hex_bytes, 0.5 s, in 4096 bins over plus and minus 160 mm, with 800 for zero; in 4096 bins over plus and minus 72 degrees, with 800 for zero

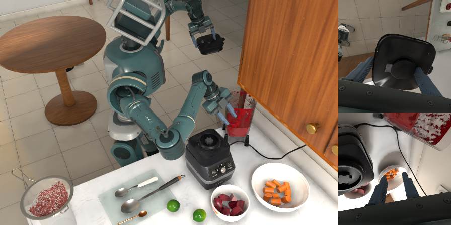R 220 902 966, 55 82 -15, 73 -39 56, 34. L 163 856 1499, 31 95 4, 94 -31 16, 90. Base. Camera 1165, -2 67 74, 100 3 0

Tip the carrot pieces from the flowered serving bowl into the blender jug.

52A66EA6086E86AA2FB178008008008008008005D3800800800
